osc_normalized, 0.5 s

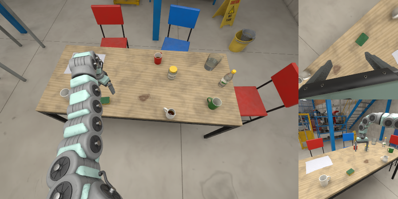R 487 508 1067, 0 0 -100, 0 100 0, 110. Base. Camera 271 32 1821, 36 22 -91, 53 -85 0

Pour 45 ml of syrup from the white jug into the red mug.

[0.000, 0.000, 0.000, 0.000, 0.000, 0.000, -1.00, -0.179, -0.033, -0.114]
